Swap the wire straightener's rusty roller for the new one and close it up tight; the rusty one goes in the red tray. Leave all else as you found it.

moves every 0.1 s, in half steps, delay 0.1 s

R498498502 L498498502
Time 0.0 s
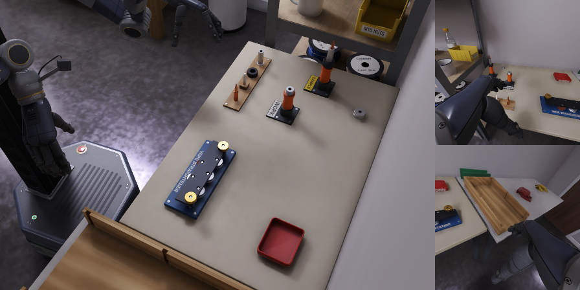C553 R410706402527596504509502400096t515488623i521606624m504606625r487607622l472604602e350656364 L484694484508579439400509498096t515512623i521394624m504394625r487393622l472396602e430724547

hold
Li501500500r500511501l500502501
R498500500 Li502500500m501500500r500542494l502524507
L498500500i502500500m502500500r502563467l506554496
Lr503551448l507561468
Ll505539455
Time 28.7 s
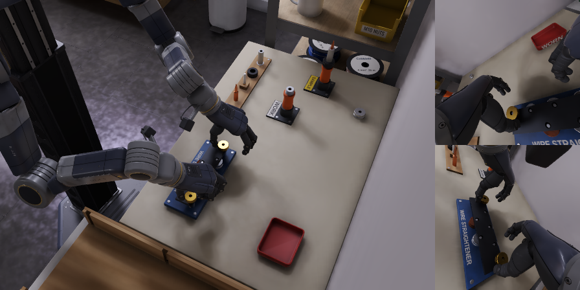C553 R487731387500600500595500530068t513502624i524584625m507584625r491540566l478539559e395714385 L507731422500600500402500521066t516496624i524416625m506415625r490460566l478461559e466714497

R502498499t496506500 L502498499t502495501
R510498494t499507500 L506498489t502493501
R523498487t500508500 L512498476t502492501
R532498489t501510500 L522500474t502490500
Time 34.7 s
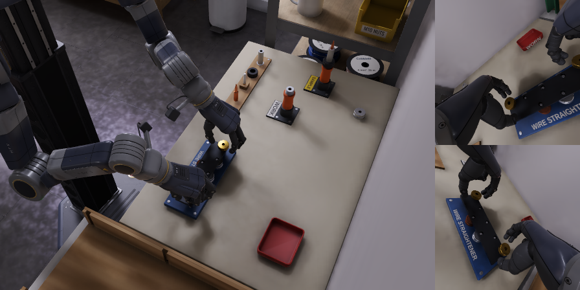C553 R481730385500600501600500501039t516521624i524575625m507575625r490540565l478539559e389717392 L501730424500600501414500550044t515484625i524424626m506425626r490460566l478461559e456717502

R498498501500556500500t499497501i501500500m500500501r500500501l501500501 L498498501500578500500t500498500i500501500m500500499r500501500l501500500e495500526
R499500503500558500500i500501500 L499498503500582500500i500499500m500499500r500500501
R501500502500546500500l500500501 L501500502500582500500r500500501l500500501
R500498500499522498500t500498500m500501500 L500500500498582501500
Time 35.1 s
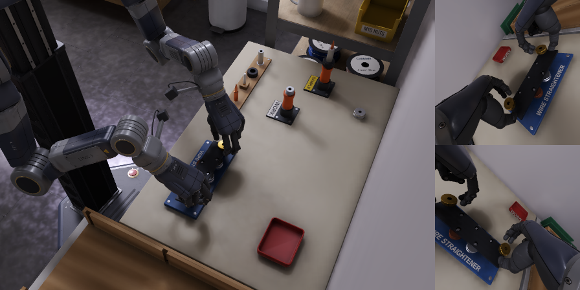C553 R481730385500600501592500462041t515519625i524575625m507575626r490540566l479539559e389718395 L501730424500600501458499591041t515481625i524425625m506425625r490460567l479461559e459715508

L498500501498582501500r500500499e576466530
L496498501500582500500
L496498501500582500500
L498498501500582500500
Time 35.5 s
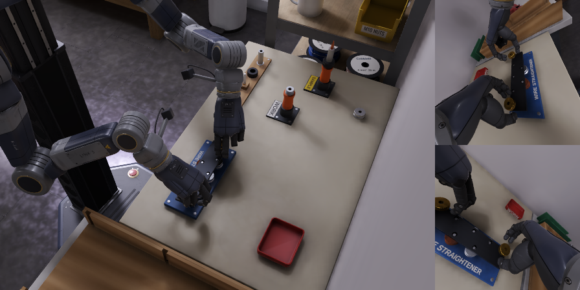C553 R481730385501600500591500459042t515519624i524575625m506575625r490540566l479539560e389718395 L501730424500600500518500598042t515481625i524425625m506424625r490460566l479461560e476707512

R498500501 L498498501500562500500
L497498499498530501500
hold
hold
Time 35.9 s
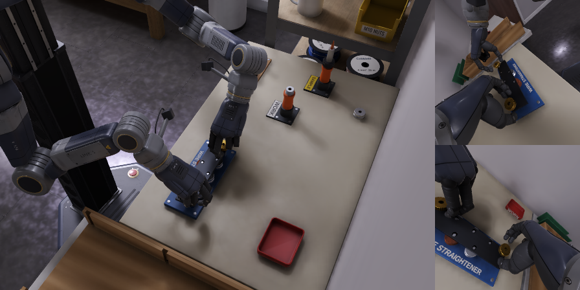C553 R481730385501600500591500459042t515519624i524575625m506575625r490540566l479539560e389718395 L501730424500600500546500589042t515481625i524425625m506424625r490460566l479461560e483703511

hold
hold
Rt500505500i500497500m500496500 Lt500495500i500504500m500504500
Ri500496500m500495500 Lt500494500i500505500m500505500
Rt500505500i500496500m500495500 Lt500494500i500505500m500505500
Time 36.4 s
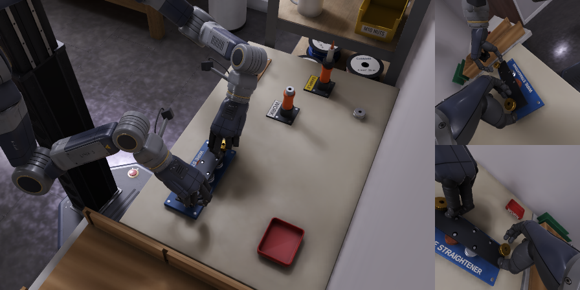C553 R481730385501600500591500460038t515521624i524574625m506573625r490540566l479539560e389718395 L501730424500600500545500589038t515479625i524427625m506426625r490460566l479461560e483703511

Rt500504500i500496500m500495500 Lt500495500i500505500m500505500
Rt500504500i500496500m500495500 Lt500495500i500505500m500505500
Rt500504500i500496500m500495500 Lt500495500i500505500m500505500
Rt500499500i500496500m500495500 Lt500500499i500505500m500505500
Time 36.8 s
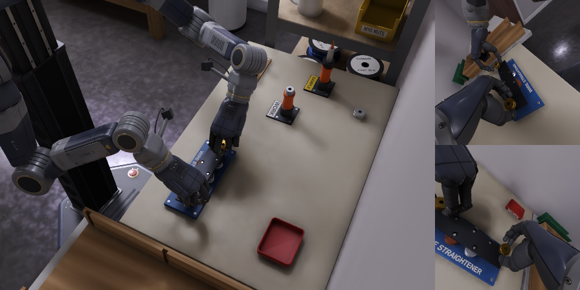C553 R481730385501600500591500460027t515525625i524569625m506567625r490540566l479539560e389718395 L501730424500600500545500589026t515474625i524433626m506433625r490460566l479461560e483703511

Rt500499500i500496500m500497500 Li500505500m500500499
Ri500496500m500500499 Lt500495499i500502499m500502499
Ri500496500 Lt501487498i499503499m500504499r500500498l500500498
Ri500496501 Lt501484496i499504498m500506498r500500497
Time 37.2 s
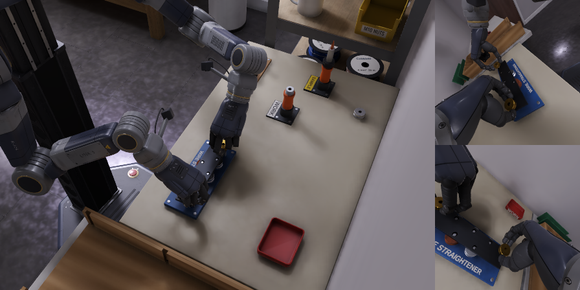C553 R481730385501600500591500460026t515524625i524564625m506565625r490540566l479539560e389718395 L501730424500600500545500589024t515474624i524436625m506434625r490460566l479461560e483703511

Rt500503499i500501500m500499500 Lt501488497m500505498r500500497l501500497
Rt500508498i500498499m500497499r500500499l500500499 Lt501487497m500506498r500500497
Rt501510498i499497498m500496499r500500497l500500497 Li499506499r500500497l501499498
R498500501500498500500i499496499l501500497 L497498499500494500500r500500497l501500498
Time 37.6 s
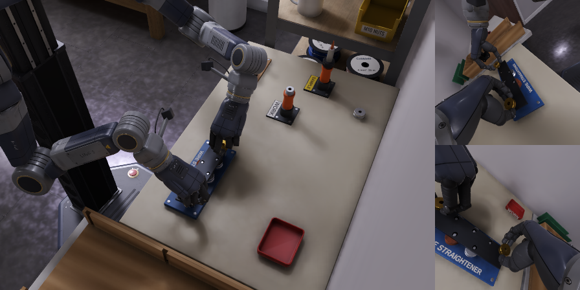C553 R481730385501600500591500460024t515526624i524564625m507565625r490540566l479539559e389718395 L501730424500600500545500589022t515472624i524435625m507434625r490460562l479461556e483703511

R498498501500484500500t501510498i499495498m500495498r500500497 L498500501502466499500t501487496m499507497r500500497l500500498
R497498499498470501500t501511497i499494498m499494498r500500497l501501498 L498500501502434499500t501486496i499506498l500500498
R497498499500464500500t501512497l500500498 L498500501500418500500t501485496r500499497l500500498
R497498499500462500500r500500497l500500498 L498500501500416500500t501484496i499507498m500508498l500499498
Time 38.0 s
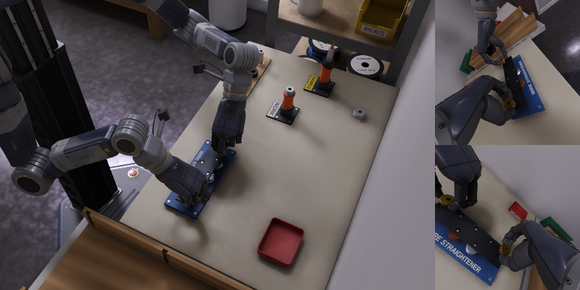C553 R481730385500600500597500474022t515527624i523563625m506565625r490540562l479540556e389718394 L501730424500600500513500599022t515472624i524436625m506435625r490460559l479460554e472709512

R497500499500462500500t501512497m500494498r500500497l500500498 L498498501500418500500t502482495i499508498m500508497l500499498e428534485
R497500499500462500500t501513497i499494498l500501498 L497498499499418498500r499499499
R497498499500462500500t501514497i499493498m500493498r500501497l500501498 L498500501501416497500l500499499
R497498499500462500500t501515496i499492498l500501498 L498500501502416499500t501483495r500499499
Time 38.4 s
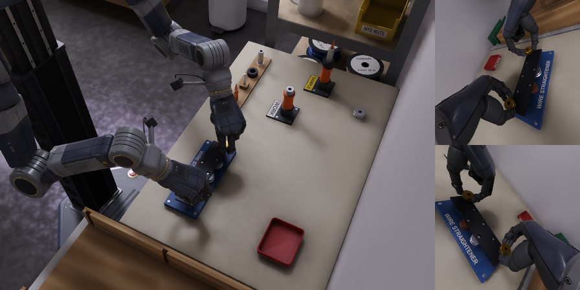C553 R481730385500600500600500503022t516527624i523563625m506565625r491540559l479540553e389717392 L501730424500600500452500588021t515471624i524436626m506434625r490459557l478459552e456716507

R497500499500462500500t500516496m500492497 L498500501502416499500
R499498498500464500500r499501499l500501499 L498498501502422499500e524498478
R500492500500478500500 L501486502499452498500m500509497r499498499
R498486501r499501499e504494483 L501476502
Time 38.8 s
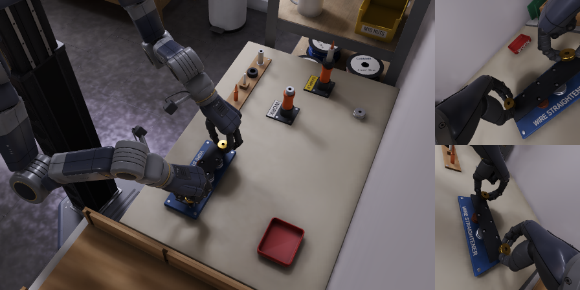C553 R481730385500600500595500530022t516527624i524563625m506565625r490541557l478541551e392716387 L501730424500600500412500547021t515471624i524435626m506434625r490458556l478459551e458716502

R498482501e504494483 L502474499500506500500
R500480500 L507478495501520502500
R509480496 L518488491502528499500
R522484489 L530498488500532500500
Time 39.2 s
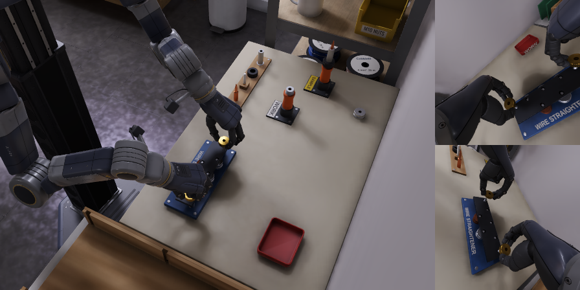C553 R481726385500600500595500531022t515527624i524563625m506565625r490542556l478542551e394714384 L502725423500600500415500553021t515471624i524435626m506434625r489457556l478458551e464715502

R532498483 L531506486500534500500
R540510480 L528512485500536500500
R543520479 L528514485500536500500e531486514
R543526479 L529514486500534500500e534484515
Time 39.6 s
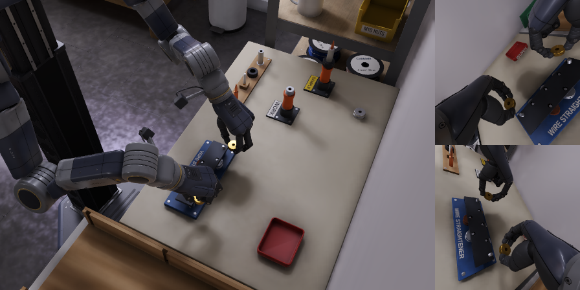C553 R489727381499600500595501531022t515527624i524563625m506565625r490542556l478542551e399711379 L509727420500600501432499573021t515471624i524435626m506434625r489457556l478458551e470712504

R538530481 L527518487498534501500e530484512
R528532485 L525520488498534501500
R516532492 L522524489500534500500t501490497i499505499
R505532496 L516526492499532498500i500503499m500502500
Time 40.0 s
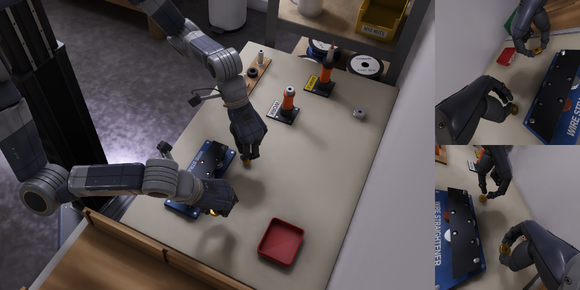C553 R497734377499600500595501531022t515527624i524563625m506565625r490542556l478542551e402710377 L516732417500600501453499588000t516456620i523443623m506443622r489457556l478458551e477708506

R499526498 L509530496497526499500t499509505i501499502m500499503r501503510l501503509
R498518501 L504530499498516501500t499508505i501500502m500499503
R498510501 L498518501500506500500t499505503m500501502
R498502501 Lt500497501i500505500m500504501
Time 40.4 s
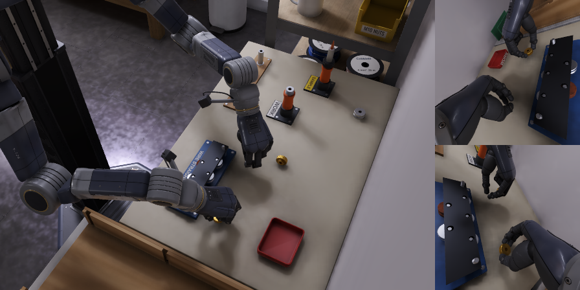C553 R498740376499600500595500531022t515527624i524563625m506565625r490542556l478542551e401710378 L518738416500600500469500595005t515462624i524443626m506442625r490460564l479462559e477708507

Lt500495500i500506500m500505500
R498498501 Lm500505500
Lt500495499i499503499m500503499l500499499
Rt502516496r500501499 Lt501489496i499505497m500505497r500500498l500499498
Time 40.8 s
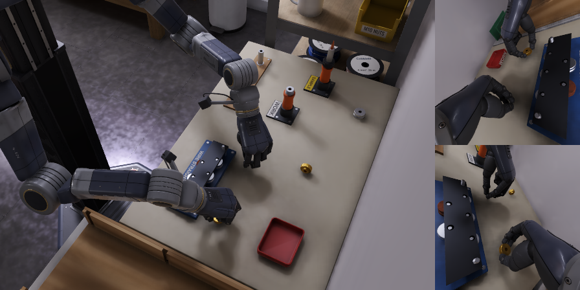C553 R498740376500600500595500531022t515527624i524563625m506565625r490542556l478542551e401710378 L518738416500600500468500595000t515458625i524448626m506447626r490460566l479461560e477708507

R498500501 L498496501t501487495i499506497m500505497
R498504501 L498486501t501498498i500498500m500497499l501500499
R496508501 L498474501t500515501i501486501m500485501r500500501l500500501
R496506501 L498464501t500524501i500479501m500479501r500500502
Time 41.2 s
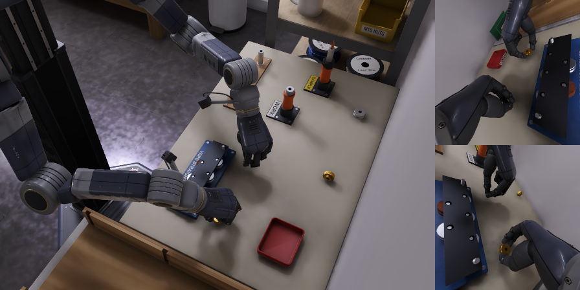C553 R498741376500600500595500531022t515527624i524563625m506565625r490543556l478542551e401711379 L518736416500600500468500595000t515456623i524447625m506446624r491460564l479461558e478707507

L498458501t500523501i500481500m500482501
L496458501
L491462504500502500500
L469478514500510500500
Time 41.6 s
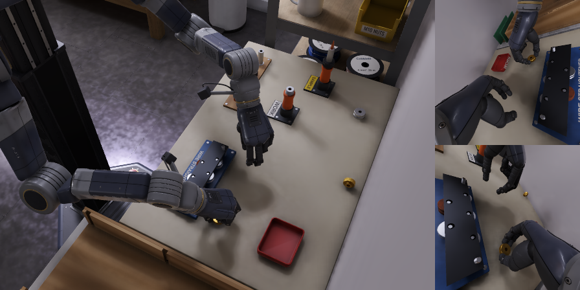C553 R498741376500600500595500531022t515527624i524563625m506564625r490543556l478542551e401711379 L517728416500600500469500595038t515480624i524427625m506426625r491460566l479461559e482705506

L448492527500516500500
L438500533500520500500e465518525
L440500532500518500500e464516523
L454500525500514500500
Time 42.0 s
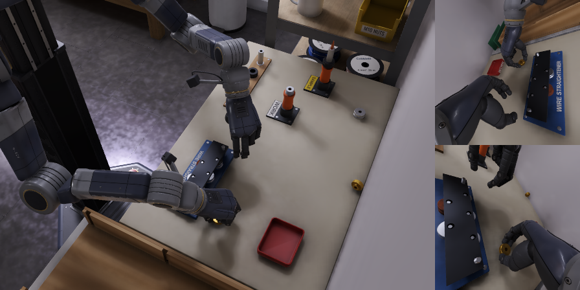C553 R498741376500600500595500531022t515527624i524563625m506564625r490543556l478542551e401711379 L507726421500600500480500598040t515481624i524426625m506426625r491460566l479461559e474709511

L467502515500510500500
L483510507
L494518502
L498524501
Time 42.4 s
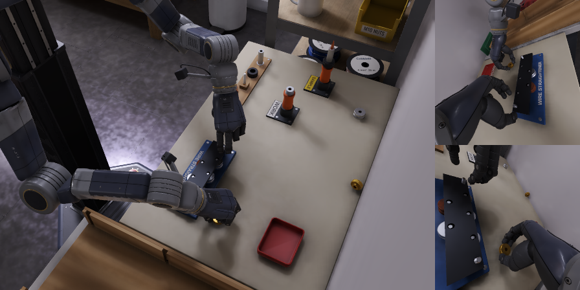C553 R498741376500600500595500531022t515527624i524563625m506564625r490543556l478542551e401711379 L501727424501600499486501599040t515481624i524426625m506426625r491460566l479461559e470711512

L499526503
L498524501
L498520501
hold
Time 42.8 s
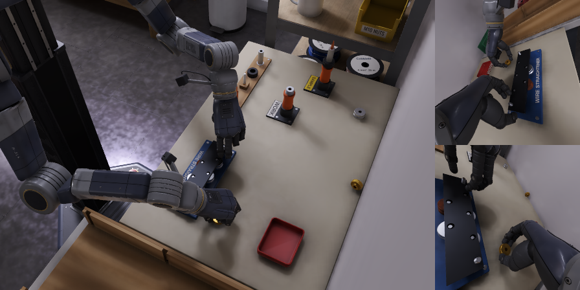C553 R498741376500600500595500531022t515527624i524563625m506564625r490543556l478542551e401711379 L501732424500600499486501599039t515481624i524427625m506426625r491460566l479461559e465713512

L499510503503500501500
Li500498501
hold
hold
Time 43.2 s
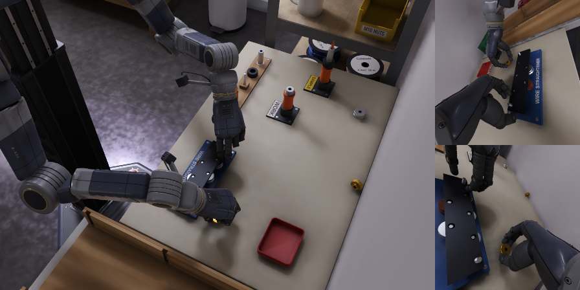C553 R498741376500600500595500531022t515527624i524563625m506564625r490543556l478542551e401711379 L501732424500600498486502599039t515481624i524427625m506426625r491460566l479461559e465713512

Li500497501
R500500500
R502500499 Li500497501
Li500496501
hold
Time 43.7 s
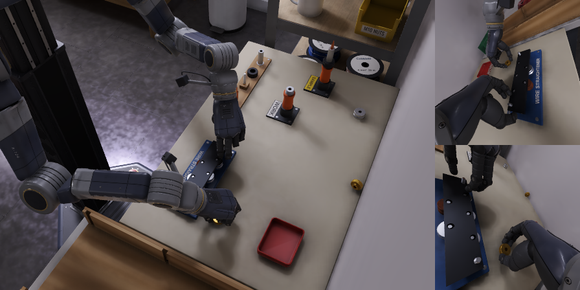C553 R498741376500600500595500531022t515527624i524563625m506564625r490543556l478542551e401711379 L501732424500600498486502599040t515481624i524427625m506426625r491460566l479461559e465713512

hold
Lt500495500i500503501m500505500
Li500504500
Lt500495500i500505500m500505500
Lt500496500i500506500m500505500
Lt500496500i500505500m500505500
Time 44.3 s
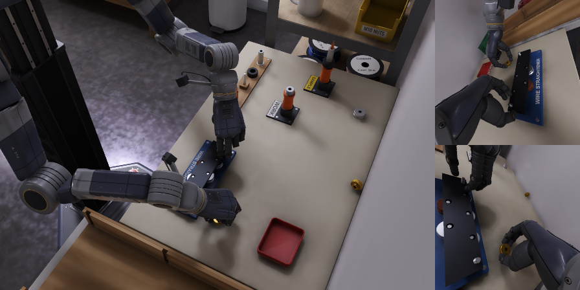C553 R498741376500600500595500531022t515527624i524563625m506564625r490543556l478542551e401711379 L501732423500600498486502599031t515476624i524429625m506431625r491460566l479461559e465713512

Lt500496500i500505500m500505500
Lt500501500i500506500m500505500
Lt500501500m500505500
Li499507500m500505500
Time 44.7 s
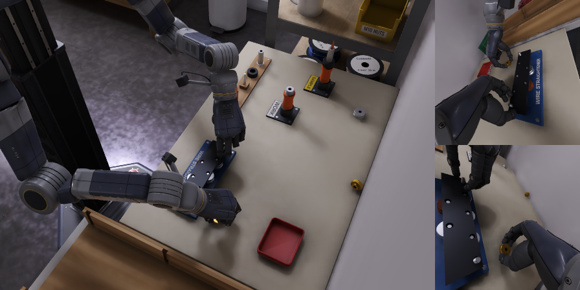C553 R498741376500600500595500531022t515527624i524563625m506564625r490543556l478542551e401711379 L501732423500600498486502599025t515474625i524431626m506438625r491460566l479461559e465713512

Li499508499m500505500
Li499509499m500505500
Li499509499m500505500
Li499509499m500505500
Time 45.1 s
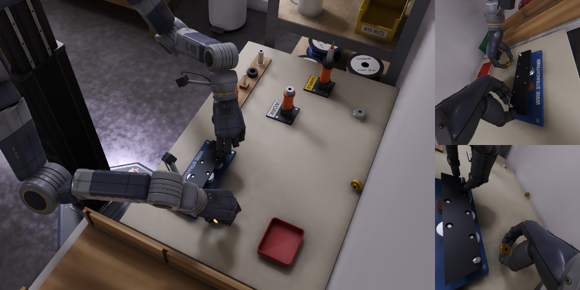C553 R498741376500600500595500531022t515527624i524563625m506564625r490543556l478542551e401711379 L501732423500600498486502599021t515475625i524433626m506444626r491460566l479461559e465713512

Li500509499m500505500
Li500510499
Li499509499
Li499510499
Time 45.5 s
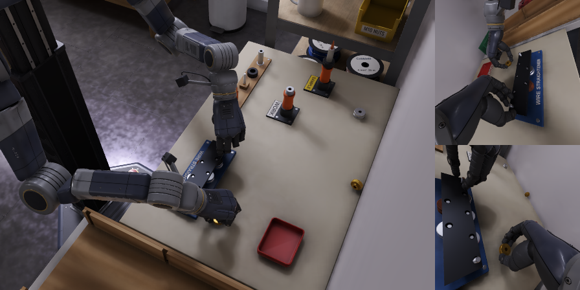C553 R498741376500600500595500531022t515527624i524563625m506564625r490543556l478542551e401711379 L501732423500600498486502599016t515475625i525438627m506449626r491460566l479461559e465713512

Li499511499
Lt500494499i499507498m500503499
Lt501486497i498510496m500505497r499500498l500500498
Lt501481495i497512494m499510495r500500497
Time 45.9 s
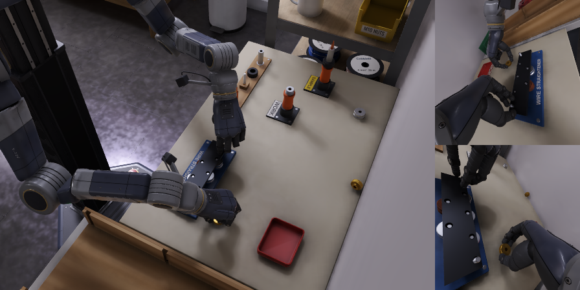C553 R498741376500600500595500531022t515527624i524563625m506564625r490543556l478542551e401711379 L501732423500600498486502599011t515474624i524445627m506450626r491460566l479461559e465713512

Lt502481495l501500497
Li499505498m499509496r500500497l501499498
Li499504499r500500497l501499498
L497510503503510501500l500500498
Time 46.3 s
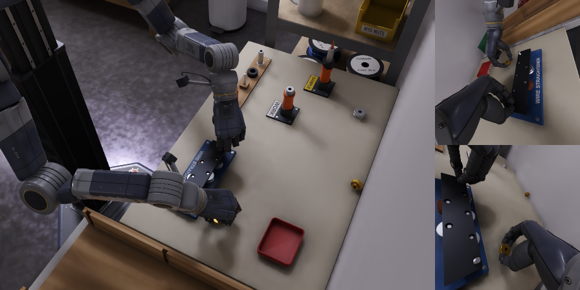C553 R498741376500600500595500531022t515527624i524563625m506564625r490543556l478542551e401711379 L501733424501600499486501599000t516463622i523452624m506453624r490460562l479460556e465712512

L497510503503546501500t500489497i498505498m499509496r500500497l500500498
L497510503503580501500l500500498
L498510505503594501500
L498510505501588502500t499488496i499506498r500499498l500499498
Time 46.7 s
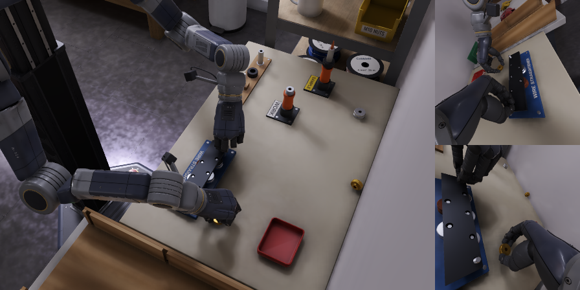C553 R498741376500600500595500531022t515527624i524563625m506564625r490543556l478542551e401711379 L501733424500600500526500597000t518463623i522451624m506455624r490460559l479460554e480705512

L499510503500554500500
L499510503500510500500
L500510504502456499500r499499499l500499499e462522519
L500512504502414499500e424546525
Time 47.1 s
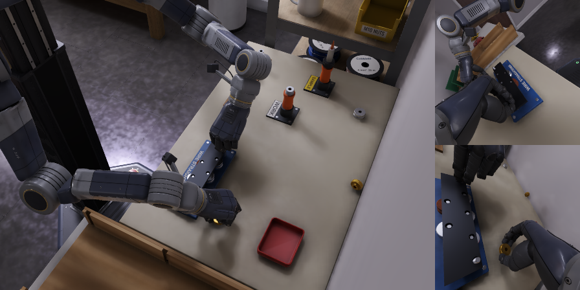C553 R498741376500600500595500531022t515527624i524563625m506564625r490543556l478542551e401711379 L501733424500600499550501587000t519463623i523452624m506457623r491459557l478459552e483703512

L497512503502398499500
L497512503502396499500r500499499
L498510501501396502500
L498510501501394502500
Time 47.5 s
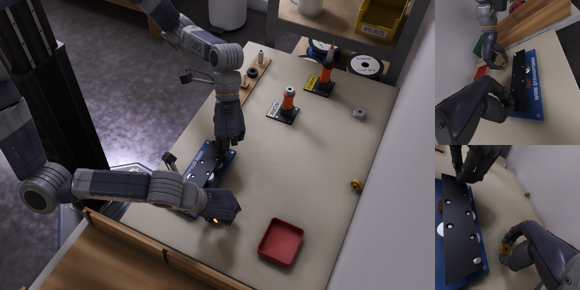C553 R498741376500600500595500531022t515527624i524563625m506564625r490543556l478542551e401711379 L501733424501600500478500597000t516462622i523454624m506456624r490458556l478458551e462714511

L498510501500394500500
L498506501500404500500
L498496501500442500500
L502484499
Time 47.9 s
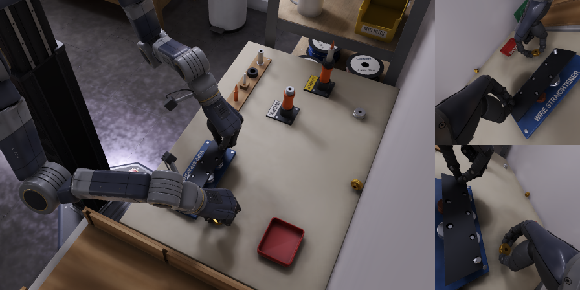C553 R498741376500600500595500531022t515527624i524563625m506564625r490543556l478542551e401711379 L501733424500600500420500559000t515460622i522455623m506457623r490458556l478458551e453718504

L505474496500506500500
L513472495499518498500t500489496i499504498r500499500
Rt500516496 L523486489500528500500t500494498i499502499m500497500e552482512
L535498484500534500500t500493498i499504499e557478514
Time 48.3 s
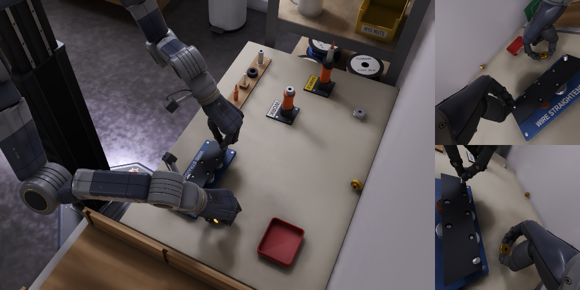C553 R498741376500600500595500531022t515527624i524563625m506564625r490543556l478542551e401711379 L503729423500600500423500564000t516459622i523453624m506459622r490457556l478458551e462715505

L538506483500534500500t500492497m500498500
L537510484498534501500t500491497i498507497m500500499
L534514482498534501500
L533518485500534500500m500501500
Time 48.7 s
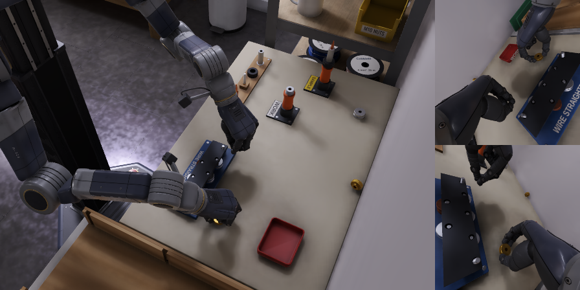C553 R498741376500600500595500531022t514527624i523562625m506564625r490543556l478542551e401711379 L511730419500600500443500582000t516458622i523451625m506457621r490457556l478458551e472711507

L529522486500534500500t500496499i498505498m500499501r500499499l500500499
L523528489498532501500t499506501i500501500m500495503r499499498
L514532492497524499500i500501500m500494503r500500501l501501501
L506534498499516498500i500501500r500502503l501501502
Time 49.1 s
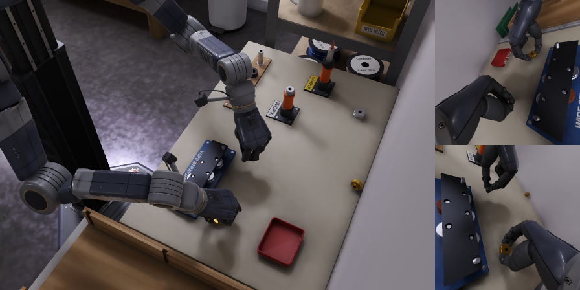C553 R498741376500600500595500531022t514527624i523562625m506564625r490543556l478542551e401711379 L518736416499600500465499593000t516460622i524450625m505455622r490456555l478458550e478707507

L498532501r500502504l501501503
L496526501t500497499i499502499m500501499r500501503l500501503e495502504
L498514501t501491497i499505497m500505497l500501501
Lt501487496i498506497m500507497r500499499l500500499
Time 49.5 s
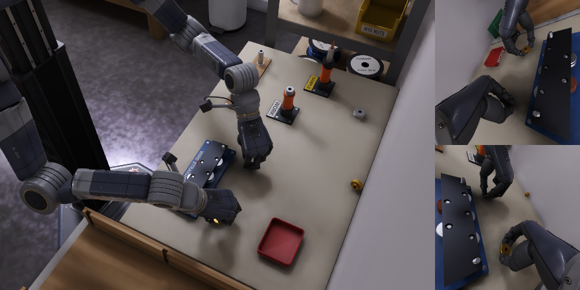C553 R498741376500600500595500531022t514527624i523562625m506564625r490543556l478542551e401711379 L518742416500600500469500595000t515462623i523452625m506452624r490458559l478459554e477708508

Lt501492498i499504498m500503498r500499497l501499498
Lt500502501i500499500m500498501l501499498
L498498501t500504501i501498501m500497501l500500499
Rt502516496 L500484500t499513503i503486504m501486504r500501502l501501501
